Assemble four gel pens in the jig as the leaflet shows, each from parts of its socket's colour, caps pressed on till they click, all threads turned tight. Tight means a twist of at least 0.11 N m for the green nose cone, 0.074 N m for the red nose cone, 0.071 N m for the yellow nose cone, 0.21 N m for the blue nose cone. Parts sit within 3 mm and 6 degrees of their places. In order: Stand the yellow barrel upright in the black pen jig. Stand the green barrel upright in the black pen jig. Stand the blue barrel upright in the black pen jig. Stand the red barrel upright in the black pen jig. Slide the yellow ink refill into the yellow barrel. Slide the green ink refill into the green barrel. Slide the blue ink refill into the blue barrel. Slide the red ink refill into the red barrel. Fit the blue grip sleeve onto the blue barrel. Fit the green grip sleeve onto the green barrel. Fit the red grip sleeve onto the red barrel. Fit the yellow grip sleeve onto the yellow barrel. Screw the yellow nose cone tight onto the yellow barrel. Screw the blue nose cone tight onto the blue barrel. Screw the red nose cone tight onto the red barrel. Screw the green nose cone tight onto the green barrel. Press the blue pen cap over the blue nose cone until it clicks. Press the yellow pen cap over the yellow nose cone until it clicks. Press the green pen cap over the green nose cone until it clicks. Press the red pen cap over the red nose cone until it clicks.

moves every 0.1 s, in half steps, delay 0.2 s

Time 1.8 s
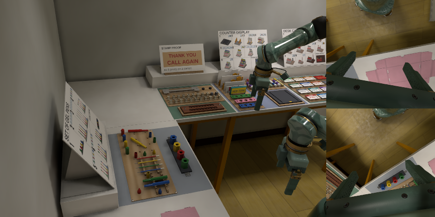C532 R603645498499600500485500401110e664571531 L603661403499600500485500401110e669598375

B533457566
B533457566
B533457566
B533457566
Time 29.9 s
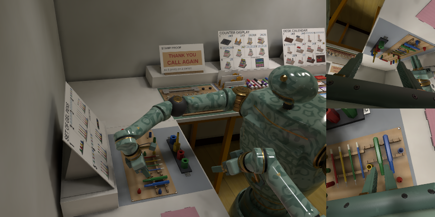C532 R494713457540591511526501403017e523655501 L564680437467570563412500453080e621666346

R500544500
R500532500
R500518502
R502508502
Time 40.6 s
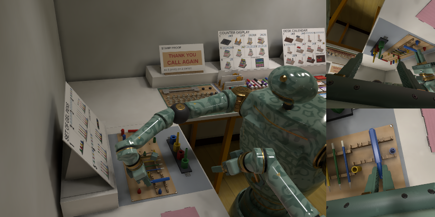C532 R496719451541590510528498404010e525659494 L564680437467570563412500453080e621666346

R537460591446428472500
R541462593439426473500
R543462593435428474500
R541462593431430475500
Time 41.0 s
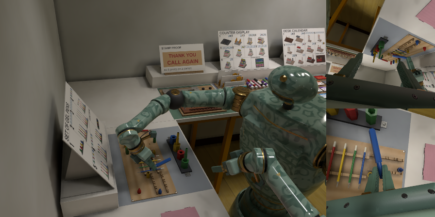C532 R501709464552585504560467427010e520653516 L564680437467570563412500453080e621666346

R540462595429432477500
R540462595426434481500
R540462595422438482500
R540460595420440484500
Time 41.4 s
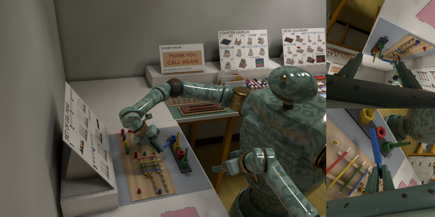C532 R509701484566575494574434488010e522651539 L564680437467570563412500453080e621666346

R538462595417444487500
R539462593414448491500
R538460595412452493500
R537462592412454493500
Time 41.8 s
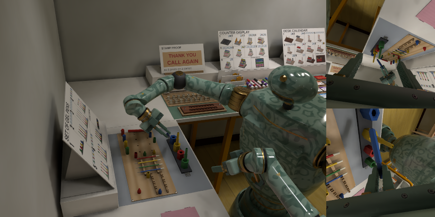C532 R517694503577562486558440556010e529650558 L564680437467570563412500453080e621666346

R531480579424464495500
R525500560440474497500
R515520535464484499500
R506530513
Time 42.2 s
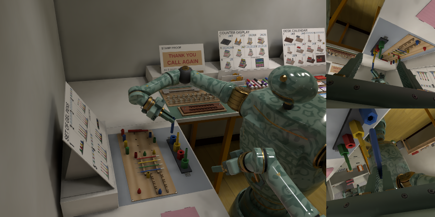C532 R525687522586547478532485594010e538649571 L564680437467570563412500453080e621666346

R502522500
R500508500
hold
hold
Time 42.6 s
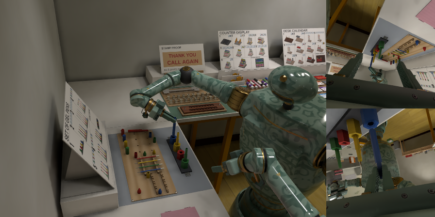C532 R526692526588542477526501597010e540651573 L564680437467570563412500453080e621666346

R502504500
R502508500
R502512500
R502516500
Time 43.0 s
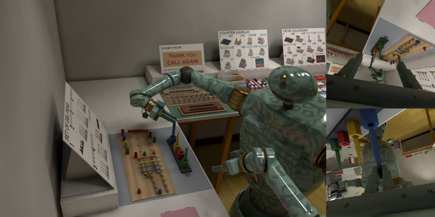C532 R526692526588542477525500597010e540651572 L564680437467570563412500453080e621666346

R502522500
R502530500
R500536500
R500538500
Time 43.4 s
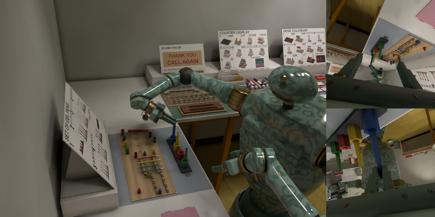C532 R527696526588542477525500597010e539652572 L564680437467570563412500453080e621666346

R502528500
R502516500
hold
hold
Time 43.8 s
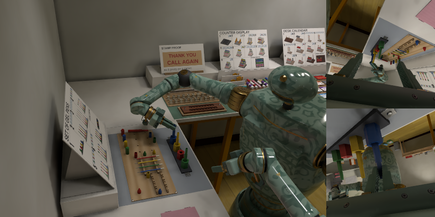C532 R527703526588542477525500597010e538654571 L564680437467570563412500453080e621666346

hold
R500500500500500500510
hold
hold
hold
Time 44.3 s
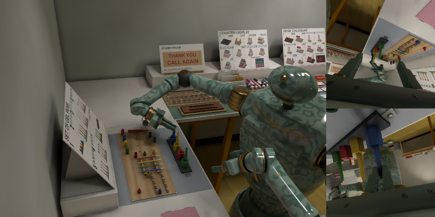C532 R527704526588542477525500597010e538654571 L564680437467570563412500453080e621666346

R502490502
R502476502
R500458500
R500438498e507474507
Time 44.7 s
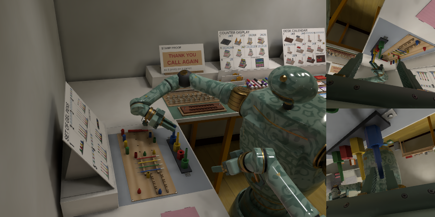C532 R527703526588542477525500597020e538654571 L564680437467570563412500453080e621666346

R498434502499500504505
R489446506500500512500
R478468513498498524500
R465490519498498538500
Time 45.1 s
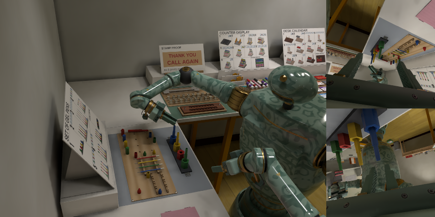C532 R526692526587544477526501597022e540650573 L564680437467570563412500453080e621666346

R454514525498496552500
R443532530499496563500
R434540533500494567500
R430542536502492569500
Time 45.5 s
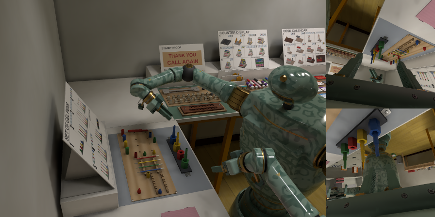C532 R519690530573564477523508597025e543648576 L564680437467570563412500453080e621666346

R428540536503490571500
R428538536505490572500
R430536538510488570500
R430536538512488571500
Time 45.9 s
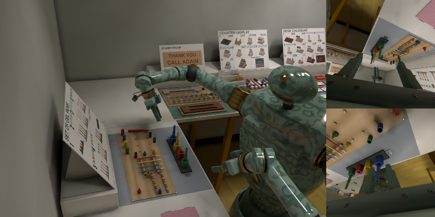C532 R505698537535592481511517598025e549651582 L564680437467570563412500453080e621666346

R428534538514488571500
R428532538516488569500
R441532532515490559500
R460536522512494540500e530522513
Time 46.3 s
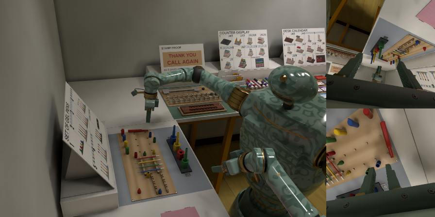C532 R489706545488599489496511599025e558656588 L564680437467570563412500453080e621666346

R480532511507496523500
R491518505
hold
hold
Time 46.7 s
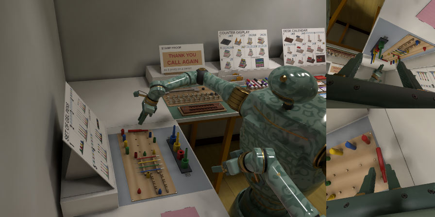C532 R480712549459591495489500599025e563660591 L564680437467570563412500453080e621666346

hold
hold
R504518499
R504538499
R502550498498500502500
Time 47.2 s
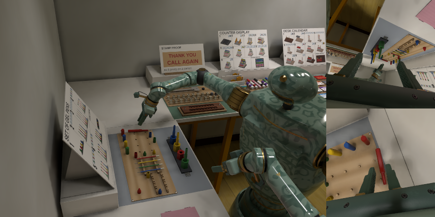C532 R479713549458591495488499599025e564660591 L564680437467570563412500453080e621666346

R502550498
R502540500
R502524500500500500500
R500510500
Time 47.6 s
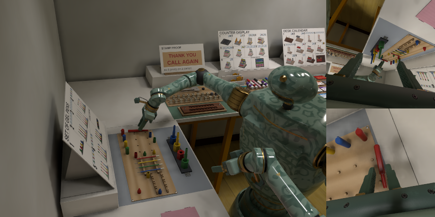C532 R480723549457590495489500599025e563660591 L564680437467570563412500453080e621666346

R500502500
hold
R502498500500500500485
hold
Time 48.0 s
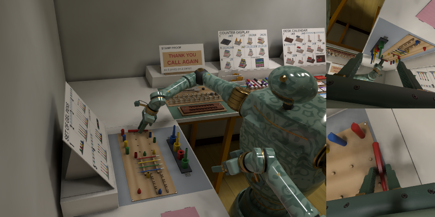C532 R480726549457590495489500599025e562660590 L564680437467570563412500453080e621666346

hold
hold
R500498500500500500495
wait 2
R500484500
R502468498
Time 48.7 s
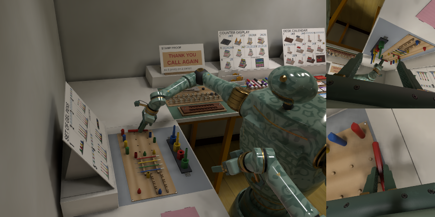C532 R480726549458590495489500599014e562660590 L564680437467570563412500453080e621666346

R512450490497502491500
R526442478495504481500
R548446453490506462500
R567456433484508443500
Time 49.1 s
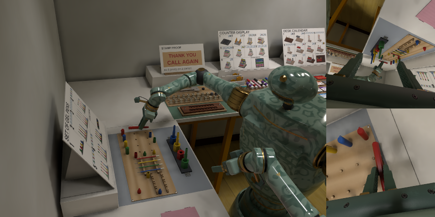C532 R481719548461592494490502599014e563660591 L564680437467570563412500453080e621666346

R579460421484510433500
R585460416484512429500
R587458416487512427500
R585454418489512426500e442470455
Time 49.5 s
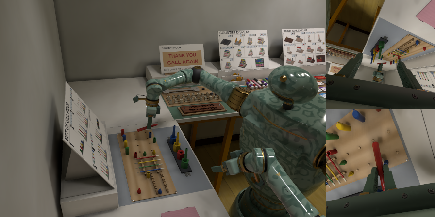C532 R495709534498599486499514599014e556656586 L564680437467570563412500453080e621666346

R583452417493510426500e447470452
R583450417495510426500
R583448419497508427500
R581448421499506427500
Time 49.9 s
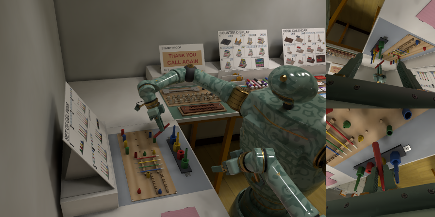C532 R513700517545587478516516597014e544650577 L564680437467570563412500453080e621666346

R574456428502504432500
R564472437503504440500
R543506456502502458500
R524536477502502476500
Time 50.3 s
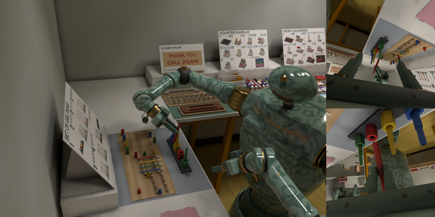C532 R529691502580555477525505597014e535649567 L564680437467570563412500453080e621666346

R509546491
R505538497
R502522500
hold
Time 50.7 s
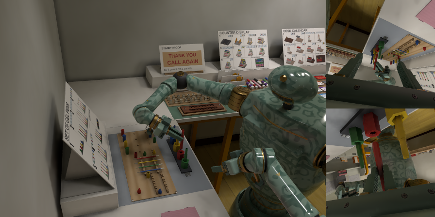C532 R533697497587542476526500597014e532653562 L564680437467570563412500453080e621666346

hold
hold
R502506500500498500500
R502512500
R502520500500498500500e495498491
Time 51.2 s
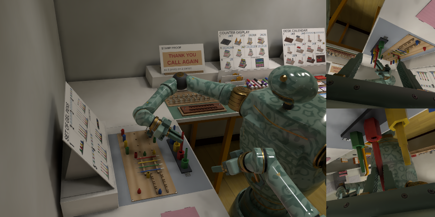C532 R533699497587543476526500596014e531654562 L564680437467570563412500453080e621666346

R502526500
R502536500
R502546500
R500538500
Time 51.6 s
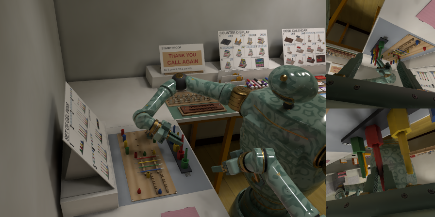C532 R533704497588543477525500597014e531654560 L564680437467570563412500453080e621666346

R502524500
hold
hold
hold
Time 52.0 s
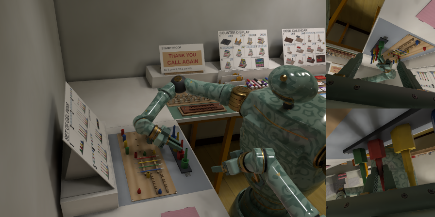C532 R533711497588542477525500597014e530657558 L564680437467570563412500453080e621666346

R500500500500500500510
hold
hold
hold
R502492500
